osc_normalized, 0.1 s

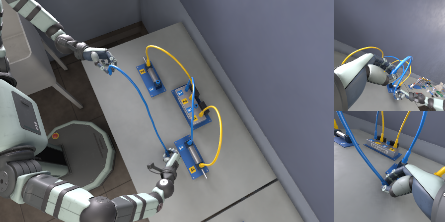R 548 -311 26, -9 56 -82, 98 18 2, 8, tips 13 29 104, 19 50 105, 6 49 105, -8 34 50. L 455 19 314, 8 -100 -3, -100 -8 -1, 8, tips 13 -30 104, 19 -51 105, 4 -50 105, -8 -36 47. Base. Camera 452 -400 1009, 17 26 -95, 91 -42 5

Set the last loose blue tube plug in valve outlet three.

[0.003, 0.001, 0.025, 0.000, 0.000, -0.056, 1.00, 0.000, 0.000, 0.000, 0.000, 0.000, 0.000, 0.000, 0.000, 0.000, 0.000, 0.000, 0.000, 0.006, -0.002, -0.001, 0.037, 0.018, 0.028, 1.00, 0.000, 0.000, 0.000, 0.000, 0.000, 0.000, 0.000, 0.000, 0.000, 0.000, 0.000, 0.000, 0.000, 0.000, 0.000]
